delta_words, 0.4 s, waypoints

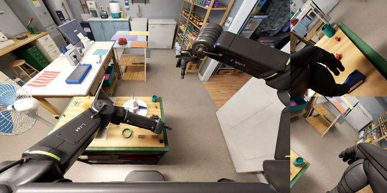R 181 290 430, 0 100 0, 0 0 100, 81, tips 13 -10 103, 18 89 104, 3 89 105, -11 90 102, -24 88 86. L 78 679 323, 0 100 0, 0 0 -100, 24, tips 13 -21 104, 20 -58 106, 5 -57 105, -8 -34 55, -18 -33 50. Base. Head 0 49. Camera 757, 0 75 66, 100 0 0

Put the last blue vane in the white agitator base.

R right 0 tipaway 0 L down 28 tipaway 0 open 1t500500500m500500500l500500500 B500500500 E500500
